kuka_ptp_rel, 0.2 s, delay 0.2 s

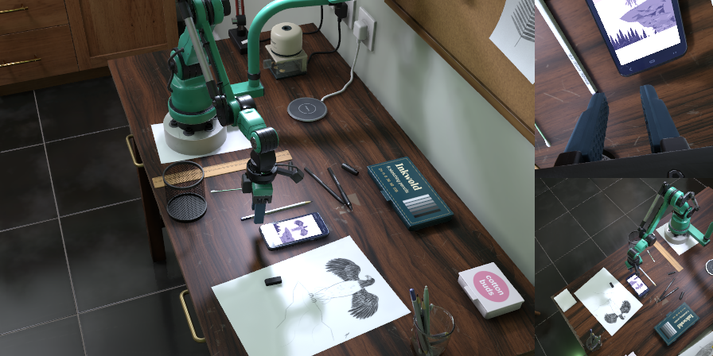R joints -8 32 135 -4 93 110, 337 35 54, -4 -7 -100, 98 -22 -2, 27. Camera 1250 -278 998, -70 26 -66, 34 94 0

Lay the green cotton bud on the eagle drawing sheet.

PTP_REL {A1 -3.45, A2 -8.41, A3 1.93, A4 -0.29, A5 1.26, A6 5.38}
